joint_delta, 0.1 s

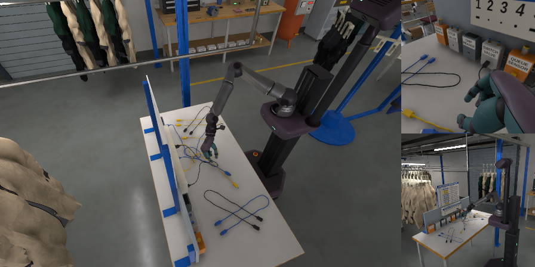R joints 49 76 63 97 -28 21 -11, 564 120 120, -25 54 -80, 91 42 0, 12, tips 15 28 124, 16 66 125, 6 44 75, -10 40 66, -22 39 59. Torso joints 763. Base. Camera 863 679 1087, -23 -61 -76, -94 34 1

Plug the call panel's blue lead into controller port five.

R469613536416469664357499t500500500i500500500m500500499l501500500 B500500500
